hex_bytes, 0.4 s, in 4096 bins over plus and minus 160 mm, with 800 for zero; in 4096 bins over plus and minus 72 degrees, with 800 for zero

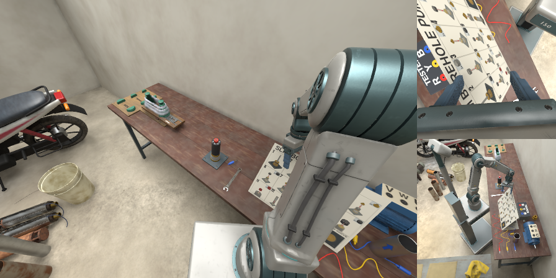R 347 508 357, 13 96 -26, -89 -1 -46, 80. Base. Camera 793, 0 73 69, 100 0 0

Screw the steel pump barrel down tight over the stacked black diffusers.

C165848958347BC741455800800800
